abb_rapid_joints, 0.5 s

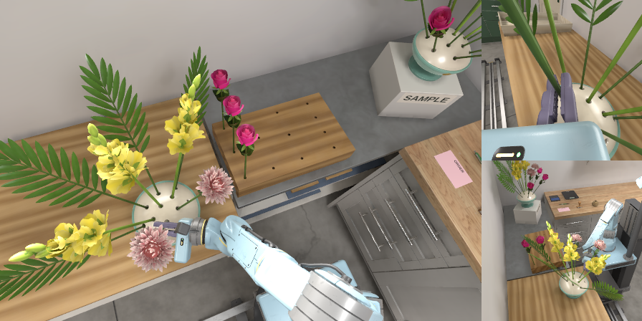R joints -63 26 -29 128 -8 -75 -155, 447 413 1037, 47 88 -10, 84 -41 34, 5. Torso joints 451. Base. Camera 269 315 1793, 34 -20 -92, -36 -93 7
MoveAbsJ [-62.7,25.5,-28.5,128.1,-8.4,-74.6,-154.7], vmax, fine, tool0;
g_MoveTo 5.5;
Set_torso [451.3];
Set_base [0.0,0.0,0.0];

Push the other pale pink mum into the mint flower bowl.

MoveAbsJ [-59.8,32.3,-26.7,128.3,-2.2,-84.5,-156.1], vmax, fine, tool0;
g_MoveTo 7.5;
Set_base [0.0,0.2,0.0];
